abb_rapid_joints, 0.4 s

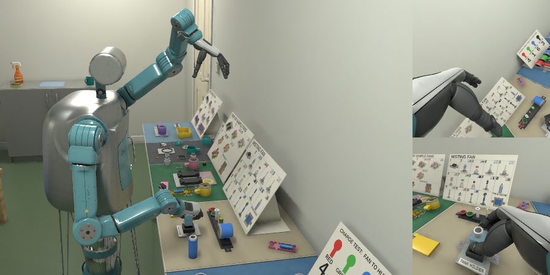R joints 1 19 -18 117 40 -60 24, 388 -73 77, -12 60 -79, 98 19 0, 28, tips 14 25 124, 20 68 126, 3 69 125. L joints 129 0 -59 61 71 -115 55, 465 7 636, 0 0 -100, -100 0 0, 96, tips 15 12 123, 21 -106 124, 4 -106 125. Torso joints 362. Base. Camera 440 -1494 920, 1 94 -34, 100 0 2
T_ROB_R: MoveAbsJ [0.8,19.0,-17.8,116.6,40.1,-59.8,23.9], vmax, fine, tool0;
T_ROB_R: g_MoveTo 28.3;
T_ROB_R: Set_thumb [14.5,25.3,124.3];
T_ROB_R: Set_index [20.4,68.4,125.5];
T_ROB_R: Set_middle [3.5,68.8,125.4];
T_ROB_L: MoveAbsJ [128.9,0.3,-58.8,60.9,70.8,-115.2,55.5], vmax, fine, tool0;
T_ROB_L: g_MoveTo 96.0;
T_ROB_L: Set_thumb [15.2,12.0,123.1];
T_ROB_L: Set_index [21.2,-105.7,124.2];
T_ROB_L: Set_middle [4.1,-106.2,125.3];
Set_torso [362.2];
Set_base [0.0,0.0,0.0];

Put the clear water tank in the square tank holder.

T_ROB_R: MoveAbsJ [3.2,18.3,-19.1,116.0,37.9,-63.9,26.0], vmax, fine, tool0;
T_ROB_R: g_MoveTo 13.8;
T_ROB_R: Set_thumb [16.4,49.1,117.3];
T_ROB_R: Set_index [20.1,52.7,121.3];
T_ROB_R: Set_middle [3.8,61.4,123.1];
